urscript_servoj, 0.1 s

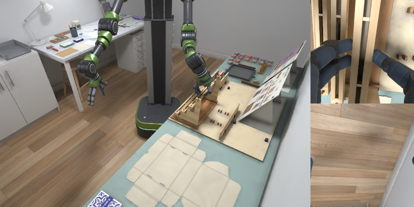R joints 10 53 23 2 -104 3, 692 -326 137, 19 -3 -98, 96 -22 19, 126, tips 0 -75 146, 12 74 147, -12 74 147. L joints 4 29 69 -36 -84 -128, 635 332 164, -18 4 -98, 49 87 -5, 20, tips 0 19 144, 12 -18 146, -12 -18 146. Torso joints 698. Base. Camera 1711 167 914, -78 -10 -61, -10 99 -3
servoj([0.1767, 0.9243, 0.3929, 0.0332, -1.8208, 0.0466]) # right
rq_move(0) # right
set_thumb([0.000, -0.075, 0.146]) # right
set_index([0.012, 0.074, 0.147]) # right
set_middle([-0.012, 0.074, 0.147]) # right
servoj([0.0710, 0.5054, 1.2013, -0.6209, -1.4582, -2.2360]) # left
rq_move(215) # left
set_thumb([0.000, 0.019, 0.144]) # left
set_index([0.012, -0.018, 0.146]) # left
set_middle([-0.012, -0.018, 0.146]) # left
set_torso([0.698])
set_base([0.000, 0.000, 0.0000])

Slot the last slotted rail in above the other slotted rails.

servoj([0.0709, 0.5054, 1.2012, -0.6209, -1.4575, -2.2351]) # left
rq_move(245) # left
set_thumb([0.000, -0.001, 0.136]) # left
set_index([0.012, 0.005, 0.136]) # left
set_middle([-0.012, 0.000, 0.139]) # left
set_base([0.000, 0.000, 0.0002])
